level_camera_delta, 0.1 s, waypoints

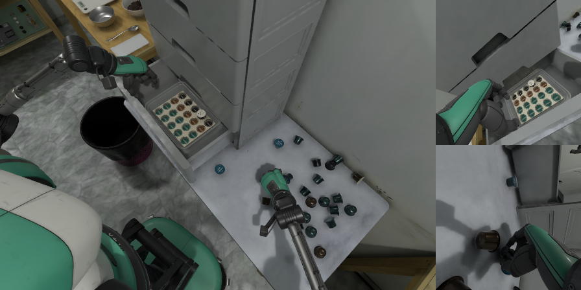R 187 831 253, 46 79 40, -66 0 75, 12, tips 15 28 124, 16 66 125, 7 44 69, -10 40 61, -21 39 56. L -246 597 484, 1 100 -1, -78 0 -63, 30, tips 15 -16 124, 15 -78 125, 6 -43 74, -10 -40 66, -21 -39 60. Base. Camera 850, -2 90 43, 100 3 0

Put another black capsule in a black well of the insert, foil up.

R500500500500500500488t501510498i501490498m500500497r500500497l500500499 L510500495494493500502t500502500i500499500m500501499r500500500l500500500 B500500500
